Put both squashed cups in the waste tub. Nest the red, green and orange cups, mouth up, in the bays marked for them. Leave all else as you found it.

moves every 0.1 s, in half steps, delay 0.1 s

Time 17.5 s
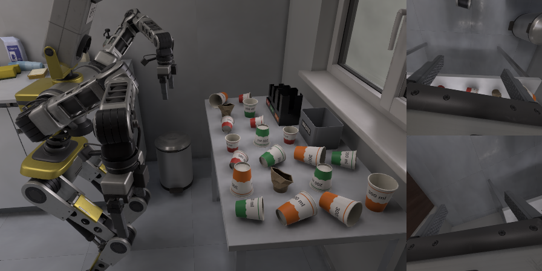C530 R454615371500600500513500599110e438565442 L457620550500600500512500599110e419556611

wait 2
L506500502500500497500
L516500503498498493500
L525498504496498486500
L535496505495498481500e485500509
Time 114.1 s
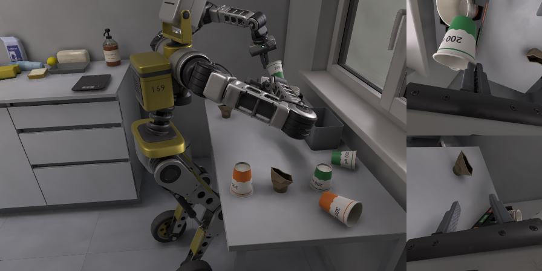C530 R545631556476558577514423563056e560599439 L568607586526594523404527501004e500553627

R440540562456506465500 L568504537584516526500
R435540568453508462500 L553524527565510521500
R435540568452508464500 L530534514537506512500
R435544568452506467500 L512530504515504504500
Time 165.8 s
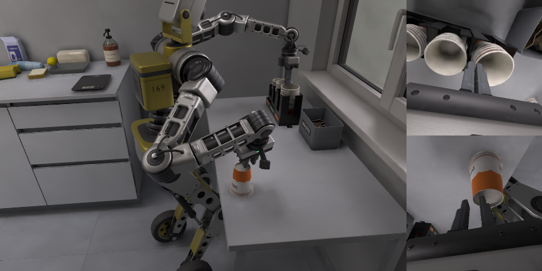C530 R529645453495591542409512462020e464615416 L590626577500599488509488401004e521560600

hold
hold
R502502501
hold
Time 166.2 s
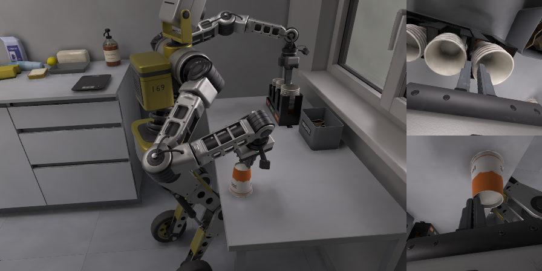C530 R529645453495591542409512462002e464615416 L590627577500599488509488401014e521560600

hold
R500492500 L500492500
R500478503503498500500 L498478499497500500507
R508452519511490499500 L486452492482502501500
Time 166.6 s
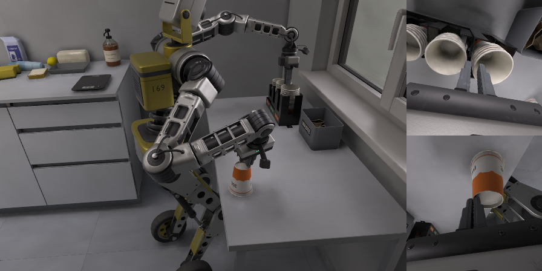C530 R529642453495591542409513461002e465615416 L590624577499599487509487401020e521559600

R517430539525478497500e556494468 L474432484463504501500
R528428564544464497500e579502469 L460430476443506501500e460488573
R539438583559454494500 L451434468432508499500
R544446592567454487500 L446438465424508498500
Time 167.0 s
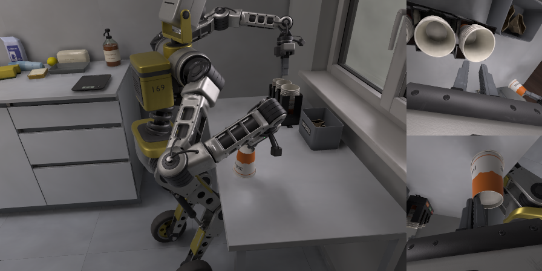C530 R535628465484575564421529446002e480615410 L582610572499588452505452413021e513557614

R544450592571458482500 L445444463423508497500
R544452589573464479500 L446450462426506497500
R545454588576468476500 L450456463433504497500
R546458586577474474500 L465472467453504498500
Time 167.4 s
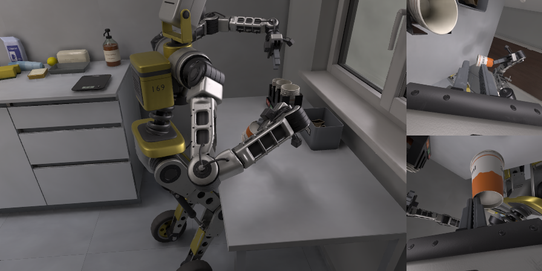C530 R543619482471543586440562449002e493621411 L572600565498556417500417444021e505565627

R548458584578480473500 L480488474473502499500
R548460584579488471500e555580591 L491496482487502500500
R548460584579494471500e550584614 L498500493494500501500
R549460583581502473500e541576631
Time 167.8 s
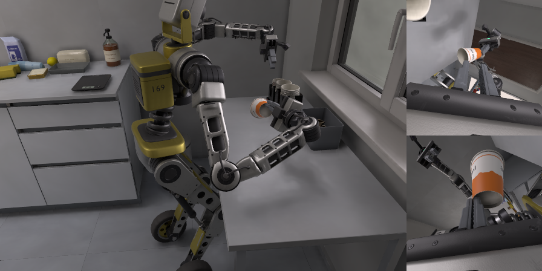C530 R553610500463497593461591488002e508634424 L568597560497540408499408460021e501572631

R550462578580506474500e534562640
R548466574576512479500
R543470568569514481500
R531480548551514487500
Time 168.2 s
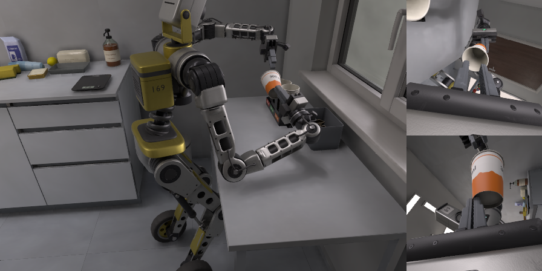C530 R563602516463452579478588543002e516647453 L568597560497539408499408461021e501573631

R517488529531510494500
R508494512514506498500
hold
hold
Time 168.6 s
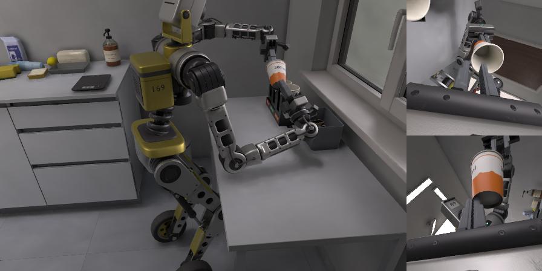C530 R567600522465438570486578561002e517649468 L568597560497539408499408461021e501573631

R500500500
L500502500
L500508490497502500500
L501514480494502501500
L501518470e509506492
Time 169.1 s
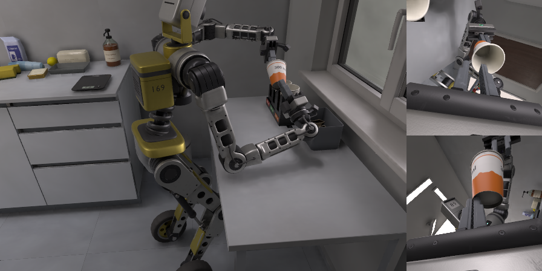C530 R567600522465438570485578561002e517649468 L568599558496538407499407462021e502574631

L499518466496500499500
R500500500 L498514465
L498514468
L500510474
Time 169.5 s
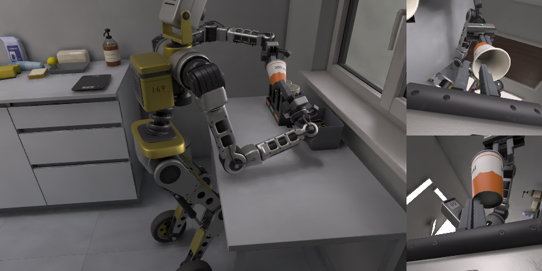C530 R567600522465438571485578561002e518650468 L568602551496536407498407464021e504576629

L500506484
L499502492
hold
hold
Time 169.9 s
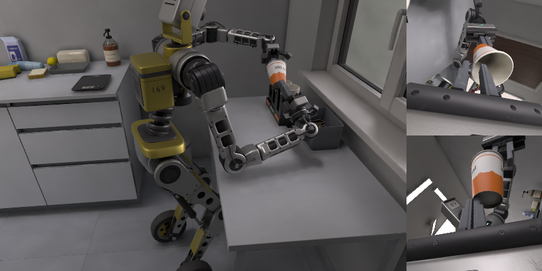C530 R567600522465438570485578561002e518650468 L568603549496536407498407464021e504576628

L500502500500502500479
hold
L500500500500500500500
hold
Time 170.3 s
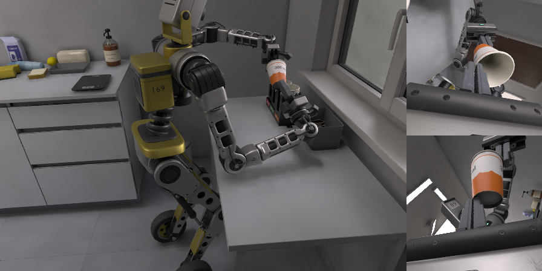C530 R567600522465438570486578561002e518650468 L568603549495536407498407464004e504576628

hold
hold
R500500500500500500512
hold
hold
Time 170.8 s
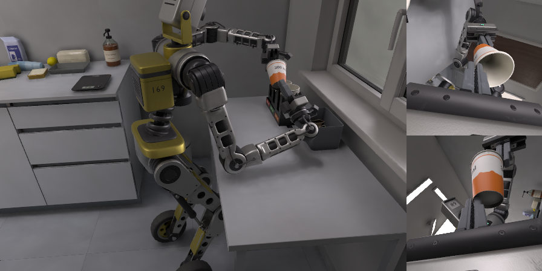C530 R567600521465438570486578561013e518650468 L568603549496536407498407464004e504576628

hold
R501504498 L500498500
R505510491 L501494508
R517516470493504497506 L509486527512500502500
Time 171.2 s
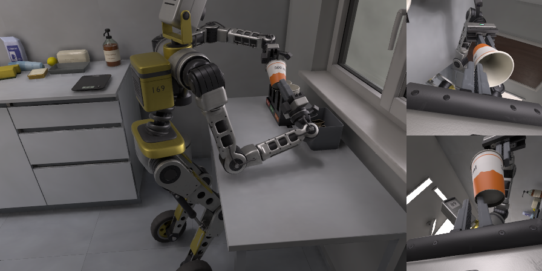C530 R567601521464438570485578561014e518650467 L568603550496536407498407464004e504576629

R532520444481514492500 L524478553533498501500
R544520425463526483500 L540476563553498501500
R551516420443536475500e522464399 L550482563568496501500
R554510420430542469500e521450391 L555488559576494502500
